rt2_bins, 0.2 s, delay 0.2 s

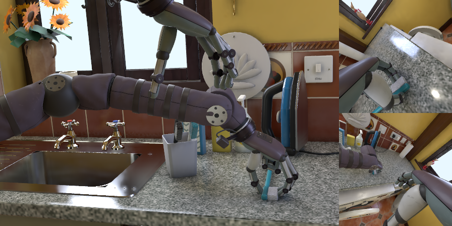R 544 -167 330, 0 0 -100, 100 0 0, 114, tips 15 -24 137, 21 109 141, 4 109 141, -13 110 136, -28 111 118. L 833 -24 18, 12 12 -99, -71 70 0, 32, tips 15 -22 139, 23 -68 140, 6 -68 139, -9 -35 58, -23 -35 52. Camera 143 -877 470, 44 87 -22, 88 -47 -7

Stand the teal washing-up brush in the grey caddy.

0 128 128 128 128 128 128 0 128 128 128 128 128 128 128 128 128 128 128 128 128 128 128 127 134 149 109 132 139 218 128 128 128 128 128 128 128 128 128 128 128 128 128 128 128
